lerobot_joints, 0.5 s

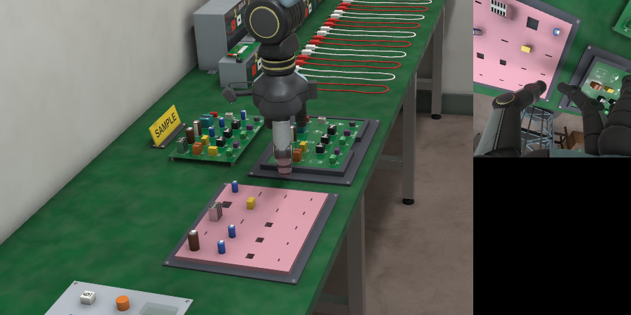R joints -44 31 -24 124 23 29 66, 547 206 70, 1 -3 -100, 46 -89 3, 20, tips 0 -23 176, 30 124 157, 0 20 179, -30 125 157. Torso joints 474. Camera -110 1329 736, 50 -74 -45, -85 -52 -9
{"j1.pos": -44.4, "j2.pos": 31.3, "j3.pos": -24.4, "j4.pos": 123.9, "j5.pos": 22.5, "j6.pos": 28.9, "j7.pos": 66.1, "grip.pos": 13, "thumb_x.pos": 0.0, "thumb_y.pos": -23.1, "thumb_z.pos": 176.0, "index_x.pos": 30.3, "index_y.pos": 124.3, "index_z.pos": 157.0, "middle_x.pos": 0.0, "middle_y.pos": 20.4, "middle_z.pos": 178.5, "ring_x.pos": -30.3, "ring_y.pos": 124.6, "ring_z.pos": 156.9, "t1.pos": 474.0}

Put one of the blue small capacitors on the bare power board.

{"j1.pos": -53.1, "j2.pos": 35.8, "j3.pos": -22.8, "j4.pos": 114.3, "j5.pos": 19.5, "j6.pos": 33.3, "j7.pos": 70.9, "grip.pos": 13, "thumb_x.pos": 0.0, "thumb_y.pos": -23.8, "thumb_z.pos": 175.9, "index_x.pos": 30.3, "index_y.pos": 123.8, "index_z.pos": 156.9, "middle_x.pos": 0.0, "middle_y.pos": 20.5, "middle_z.pos": 178.5, "ring_x.pos": -30.3, "ring_y.pos": 124.8, "ring_z.pos": 157.4, "t1.pos": 474.0}
